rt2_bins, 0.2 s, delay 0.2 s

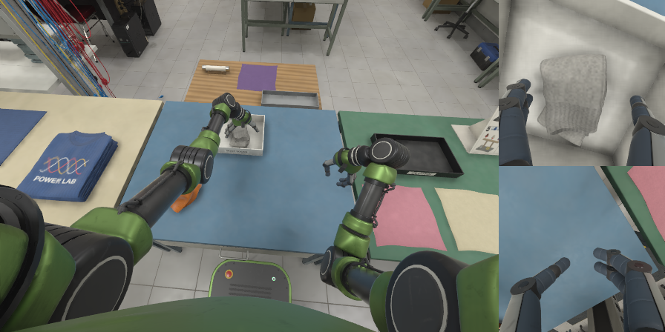R 486 -286 937, 0 0 -100, -57 -82 0, 34, tips 0 -26 145, 12 25 147, -12 25 146. L 770 106 831, 15 4 -99, 26 -97 0, 126, tips 0 81 143, 12 -80 144, -12 -80 144. Base. Camera 103 6 1601, 52 5 -85, 9 -100 0

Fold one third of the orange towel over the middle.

0 128 128 128 128 128 128 186 128 128 128 128 128 128 128 128 128 128 128 144 128 128 128 0 128 128 128 128 128 128 128 128 128 128 128 128
